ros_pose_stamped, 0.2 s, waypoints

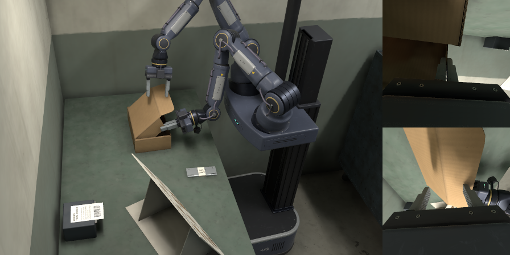R 501 -99 216, 15 34 -93, -99 5 -14, 71. L 503 17 116, 97 -2 -23, 1 100 -3, 2. Base. Camera 841 1441 1307, -24 -74 -63, -96 28 4
right_pose: {position: {x: 0.5008, y: -0.0990, z: 0.2161}, orientation: {x: -0.685, y: 0.703, z: 0.070, w: 0.176}}
right_gripper: {position: 0.0713}
left_pose: {position: {x: 0.5026, y: 0.0167, z: 0.1160}, orientation: {x: -0.007, y: 0.784, z: -0.016, w: 0.620}}
left_gripper: {position: 0.0018}
base: {forward: 0.0000, left: 0.0000, turn_left: 0.000}

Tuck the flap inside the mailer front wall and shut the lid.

right_pose: {position: {x: 0.4991, y: -0.0993, z: 0.1945}, orientation: {x: -0.685, y: 0.704, z: 0.070, w: 0.173}}
right_gripper: {position: 0.0717}
left_pose: {position: {x: 0.5030, y: 0.0166, z: 0.1168}, orientation: {x: -0.008, y: 0.789, z: -0.019, w: 0.614}}
left_gripper: {position: 0.0000}
